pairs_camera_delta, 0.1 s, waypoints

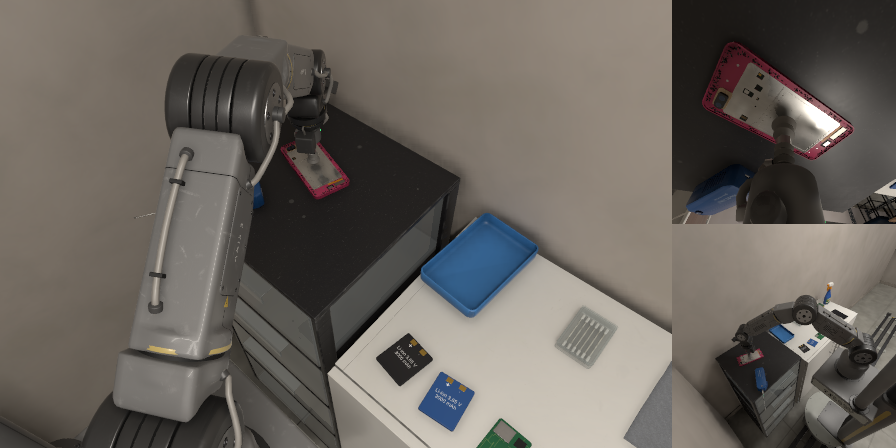R -43 -123 999, 6 61 79, 98 11 -17, 40. Base. Camera 1611, -6 -61 -79

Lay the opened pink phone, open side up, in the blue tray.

position x=+1 y=+11 z=+14 rotation rx=-0.1 ry=-0.1 rz=+0.0 grip=-40 | base forward=+0 left=+0 turn_left=+0.0
